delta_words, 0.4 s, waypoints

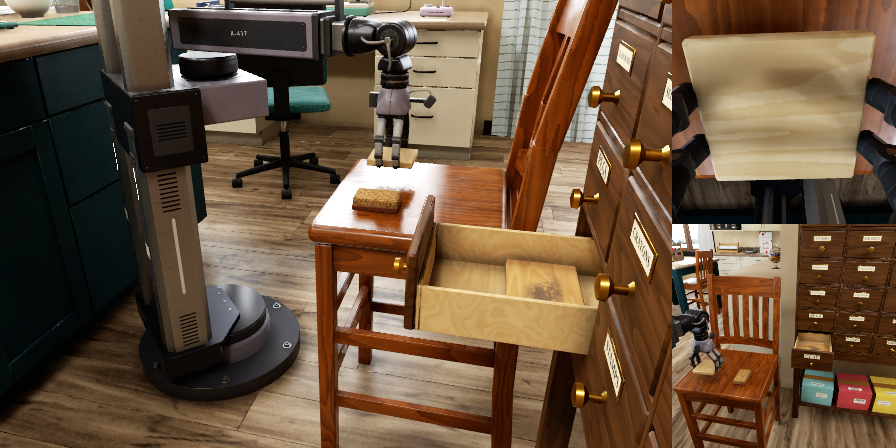R 121 389 1198, 0 100 0, -26 0 -96, 95, tips 18 -57 148, 18 54 147, -18 54 147, -18 -56 147. Camera 1069, 0 42 91, 100 1 0

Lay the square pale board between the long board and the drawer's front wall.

R up 48 close 15t500511501i500480500m500479500r500525500
